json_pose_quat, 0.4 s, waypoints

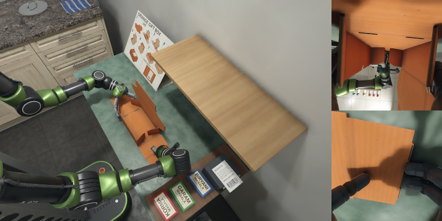R 500 -233 3, -3 13 -99, 22 -97 -13, 46, tips 0 -32 130, 12 32 130, -12 31 130. L 498 95 45, -2 -90 -44, 100 -2 0, 126, tips 0 80 143, 12 -68 147, -12 -68 145. Base. Camera 349 -474 925, 30 44 -85, 83 -55 1
{"right": {"position": [0.500, -0.233, 0.003], "rotation": [0.064, -0.992, -0.111, 0.007], "gripper": 0.046, "thumb": [0.000, -0.032, 0.130], "index": [0.012, 0.032, 0.130], "middle": [-0.012, 0.031, 0.130]}, "left": {"position": [0.498, 0.095, 0.045], "rotation": [0.371, 0.603, 0.596, -0.380], "gripper": 0.126, "thumb": [0.000, 0.080, 0.143], "index": [0.012, -0.068, 0.147], "middle": [-0.012, -0.068, 0.145]}, "base": [0.000, 0.000, 0.000]}

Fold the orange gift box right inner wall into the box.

{"right": {"position": [0.499, -0.227, 0.007], "rotation": [0.118, -0.985, -0.117, -0.045], "gripper": 0.047, "index": [0.012, 0.031, 0.131], "middle": [-0.012, 0.031, 0.131]}, "left": {"position": [0.498, 0.097, 0.043], "rotation": [0.372, 0.605, 0.595, -0.377], "gripper": 0.116, "thumb": [0.000, 0.066, 0.148], "index": [0.012, -0.049, 0.150], "middle": [-0.012, -0.058, 0.148]}}
